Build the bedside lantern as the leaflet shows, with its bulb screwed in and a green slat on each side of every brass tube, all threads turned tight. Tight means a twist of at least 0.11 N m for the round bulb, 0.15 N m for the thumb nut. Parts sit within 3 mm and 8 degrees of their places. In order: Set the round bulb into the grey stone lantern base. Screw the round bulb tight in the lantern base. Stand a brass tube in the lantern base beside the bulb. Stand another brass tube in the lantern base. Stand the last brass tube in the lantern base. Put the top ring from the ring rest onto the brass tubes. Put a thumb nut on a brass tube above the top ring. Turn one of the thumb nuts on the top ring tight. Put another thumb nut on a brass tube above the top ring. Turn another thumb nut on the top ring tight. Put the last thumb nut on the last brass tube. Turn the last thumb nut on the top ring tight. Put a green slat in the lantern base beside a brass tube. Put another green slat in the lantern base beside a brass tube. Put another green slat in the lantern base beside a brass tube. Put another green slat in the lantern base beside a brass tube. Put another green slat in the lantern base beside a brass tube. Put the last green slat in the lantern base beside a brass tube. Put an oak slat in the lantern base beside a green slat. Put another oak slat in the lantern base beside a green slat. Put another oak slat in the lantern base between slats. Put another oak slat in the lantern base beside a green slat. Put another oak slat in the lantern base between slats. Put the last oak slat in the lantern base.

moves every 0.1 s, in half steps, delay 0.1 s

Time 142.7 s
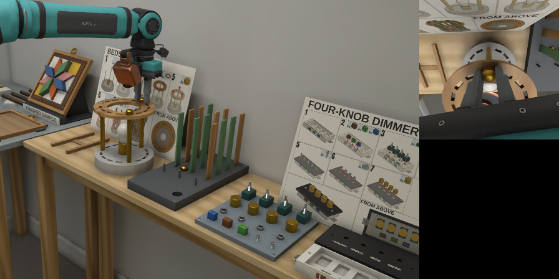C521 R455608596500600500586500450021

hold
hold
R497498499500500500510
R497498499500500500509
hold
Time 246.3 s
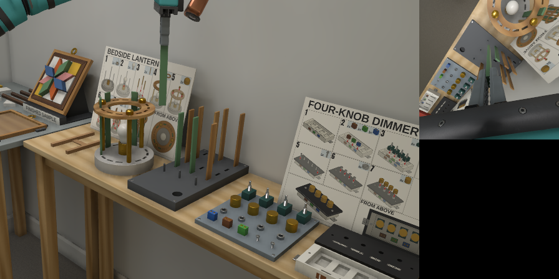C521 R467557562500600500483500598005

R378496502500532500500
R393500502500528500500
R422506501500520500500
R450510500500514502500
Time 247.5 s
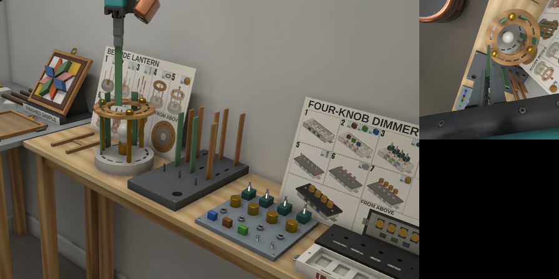C521 R442561564500600500506500600005

R496526508
R498524502
R498520500
R498518498
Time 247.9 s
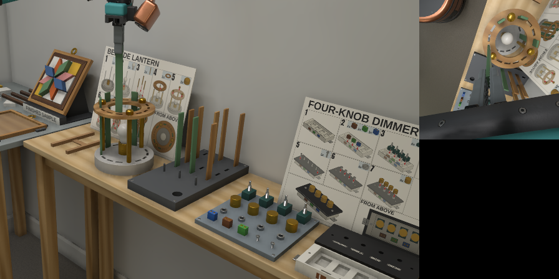C521 R442566565500600500506500600005

R496512500
hold
hold
R498498498
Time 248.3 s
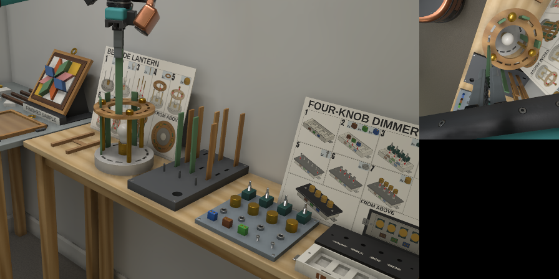C521 R442568565500600500506500600005

hold
hold
hold
R498522500
R498546500
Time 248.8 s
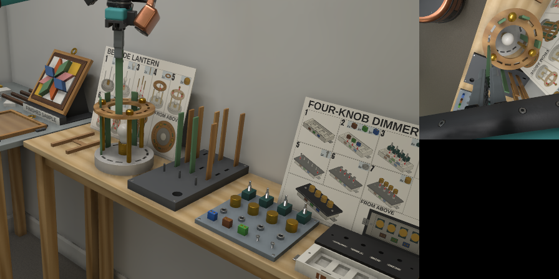C521 R442568565500600500506500600005

R496562498
R496560498
R496556498
R498554498
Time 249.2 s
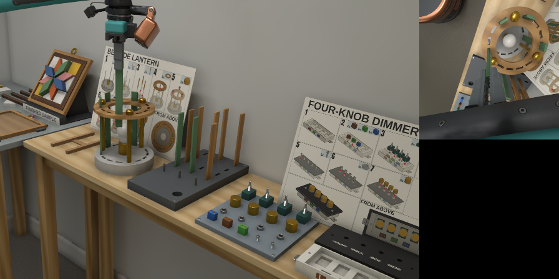C521 R442579565500600500506500600005

R498554498
R496554498
R496554500
R498554500
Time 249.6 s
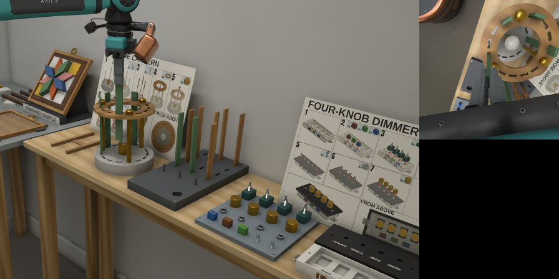C521 R442589565500600500506500600005

R498550498
R498542498
R498536498
R498536500
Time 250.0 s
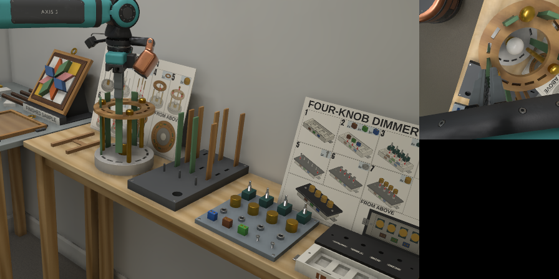C521 R442598565500600500506500600005

R498536500
R498534500
R496522498
hold
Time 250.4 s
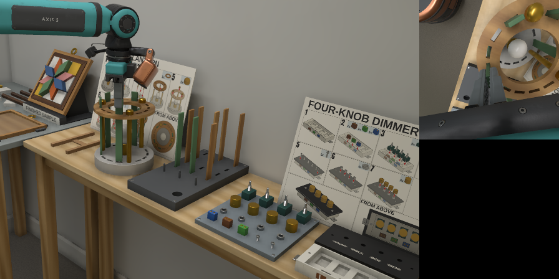C521 R442605565500600500506500600005

hold
R498498500
hold
hold
